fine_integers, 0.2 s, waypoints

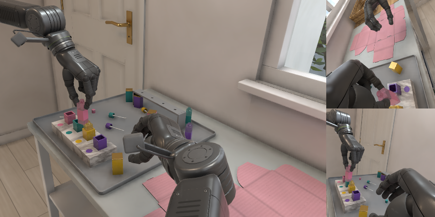R 431 -185 158, -9 71 -70, 66 57 50, 36, tips 15 21 124, 21 72 125, 4 72 125, -12 73 122, -28 75 109. L 436 54 161, 0 0 -100, -38 93 0, 6, tips 16 -32 124, 15 -62 125, 7 -45 63, -10 -42 56, -22 -41 51. Base. Camera 149 -551 472, 62 65 -44, 74 -67 5
43058,-18474,15843,-8769,-24635,-9857,3647,1501,2087,12446,2095,7235,12545,409,7232,12535,-1242,7302,12175,-2763,7482,10939,43559,5397,16130,6064,-30802,26,636,1563,-3226,12403,1549,-6205,12515,667,-4519,6272,-990,-4247,5608,-2156,-4140,5088,0,0,0

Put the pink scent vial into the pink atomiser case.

43052,-18457,15849,-8768,-24637,-9852,3662,1513,2053,12451,2092,7194,12566,408,7225,12539,-1245,7294,12177,-2750,7511,10937,44370,10899,17332,3627,-31172,11,0,1711,-4523,12004,1746,-4916,12117,665,-4522,6263,-1001,-4269,5576,-2118,-4141,5088,-5,-5,-1
